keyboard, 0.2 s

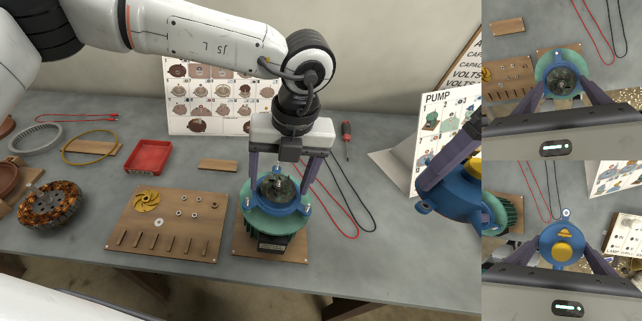R 375 298 213, 0 100 0, 99 0 -12, 108. L 80 376 269, 0 100 0, 99 0 -12, 94. Base. Head 15 48. Camera 560, 0 74 67, 100 0 0

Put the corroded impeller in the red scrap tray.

R> x10 L> x40
